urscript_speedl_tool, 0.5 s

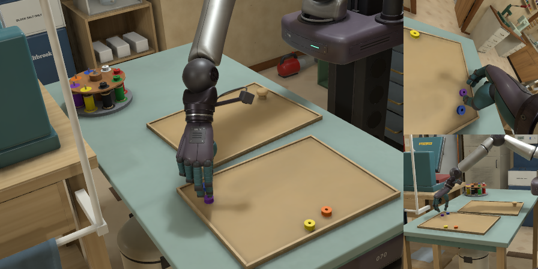R -52 669 918, 0 100 0, -16 0 -99, 30, tips 15 25 124, 23 69 125, 6 69 125, -10 40 66, -21 39 60. Base. Camera 1501, -5 51 86, 100 10 0

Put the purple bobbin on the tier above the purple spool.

speedl(in_tool([0.000, -0.002, 0.003, 0.00, 0.00, 0.00]), a=5)
rq_move(176)
set_thumb([0.000, 0.000, 0.000])
set_index([0.000, 0.000, 0.000])
set_middle([0.000, 0.000, 0.000])
set_ring([0.000, 0.000, 0.000])
set_little([0.000, 0.000, 0.000])
set_base([0.000, 0.000, 0.000])
